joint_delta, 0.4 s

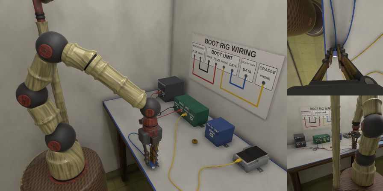R joints 5 -19 43 106 0 50 57, 428 -32 850, 0 0 -100, 88 48 0, 15. Torso joints 32. Base. Camera 413 -717 1529, -1 89 -45, 100 0 -2

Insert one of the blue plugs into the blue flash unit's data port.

R514544441416496597437492 B500500500
